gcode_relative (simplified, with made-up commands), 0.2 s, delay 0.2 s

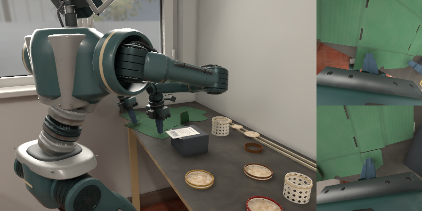R 388 -50 27, 13 -1 -99, -13 -99 -1, 0. L 421 148 21, 11 -35 -93, -10 -94 34, 0. Base. Camera -417 -701 454, 74 61 -29, 63 -78 -2

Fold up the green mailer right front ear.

T1 G91 G1 X-0.8 Y-14.8 Z-7.5 A0.0 B0.0 C0.0 S0.3
T2 G91 G1 X0.0 Y0.0 Z0.0 A0.0 B0.0 C0.0 S0.4
